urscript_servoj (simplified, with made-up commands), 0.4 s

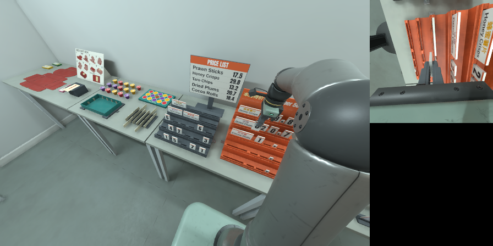R joints -27 17 -29 98 9 68 -95, 519 28 251, 0 0 -100, 100 1 0, 5. Torso joints 532. Base. Camera 5 183 684, 62 29 -73, 42 -91 0
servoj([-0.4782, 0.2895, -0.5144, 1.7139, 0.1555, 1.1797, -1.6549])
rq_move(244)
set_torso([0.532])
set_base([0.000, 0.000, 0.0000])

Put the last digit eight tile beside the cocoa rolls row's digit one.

servoj([-0.3358, 0.3662, -0.5690, 1.7172, 0.2156, 1.1216, -1.8731])
rq_move(255)
